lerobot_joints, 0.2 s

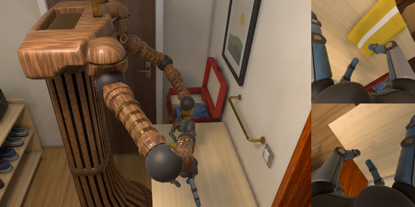R joints 69 89 -135 133 54 -60 55, 401 -326 239, 0 0 -100, 94 33 0, 30, tips 0 -25 179, 144 0 159, 0 25 178, -145 0 159. L joints 42 53 -114 113 51 -87 80, 446 46 175, -7 0 -100, -100 1 7, 52, tips 0 35 179, 143 0 160, 0 -36 179, -146 0 158. Torso joints 575. Base. Camera 223 -1177 1341, 4 81 -58, 100 -6 -1
{"right_j1.pos": 68.9, "right_j2.pos": 88.5, "right_j3.pos": -135.0, "right_j4.pos": 132.5, "right_j5.pos": 54.4, "right_j6.pos": -59.7, "right_j7.pos": 54.8, "right_grip.pos": 16, "right_thumb_x.pos": 0.0, "right_thumb_y.pos": -25.1, "right_thumb_z.pos": 178.8, "right_index_x.pos": 144.1, "right_index_y.pos": 0.0, "right_index_z.pos": 159.3, "right_middle_x.pos": 0.0, "right_middle_y.pos": 24.9, "right_middle_z.pos": 178.5, "right_ring_x.pos": -144.5, "right_ring_y.pos": 0.0, "right_ring_z.pos": 159.0, "left_j1.pos": 42.2, "left_j2.pos": 53.5, "left_j3.pos": -113.9, "left_j4.pos": 113.4, "left_j5.pos": 51.2, "left_j6.pos": -86.9, "left_j7.pos": 79.8, "left_grip.pos": 27, "left_thumb_x.pos": 0.0, "left_thumb_y.pos": 35.4, "left_thumb_z.pos": 178.9, "left_index_x.pos": 143.1, "left_index_y.pos": 0.0, "left_index_z.pos": 160.2, "left_middle_x.pos": -0.1, "left_middle_y.pos": -36.0, "left_middle_z.pos": 178.6, "left_ring_x.pos": -145.8, "left_ring_y.pos": 0.1, "left_ring_z.pos": 157.6, "t1.pos": 574.6, "forward.pos": 0.0, "left.pos": 0.0, "turn_left.pos": 0.0}

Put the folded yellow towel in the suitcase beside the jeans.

{"right_j1.pos": 68.9, "right_j2.pos": 88.5, "right_j3.pos": -135.0, "right_j4.pos": 132.5, "right_j5.pos": 54.4, "right_j6.pos": -59.7, "right_j7.pos": 54.8, "right_grip.pos": 16, "right_thumb_x.pos": 0.0, "right_thumb_y.pos": -25.4, "right_thumb_z.pos": 179.4, "right_index_x.pos": 146.2, "right_index_y.pos": 0.0, "right_index_z.pos": 157.3, "right_middle_x.pos": 0.4, "right_middle_y.pos": 25.7, "right_middle_z.pos": 179.2, "right_ring_x.pos": -146.3, "right_ring_y.pos": 0.0, "right_ring_z.pos": 157.3, "left_j1.pos": 42.2, "left_j2.pos": 52.9, "left_j3.pos": -114.4, "left_j4.pos": 112.1, "left_j5.pos": 50.6, "left_j6.pos": -86.1, "left_j7.pos": 79.2, "left_grip.pos": 26, "left_thumb_x.pos": 0.0, "left_thumb_y.pos": 35.3, "left_thumb_z.pos": 178.8, "left_index_x.pos": 147.2, "left_index_y.pos": 0.0, "left_index_z.pos": 156.2, "left_middle_x.pos": -0.1, "left_middle_y.pos": -36.1, "left_middle_z.pos": 178.6, "left_ring_x.pos": -146.4, "left_ring_y.pos": 0.1, "left_ring_z.pos": 157.1, "t1.pos": 574.5, "forward.pos": 0.2, "left.pos": 0.1, "turn_left.pos": 0.0}
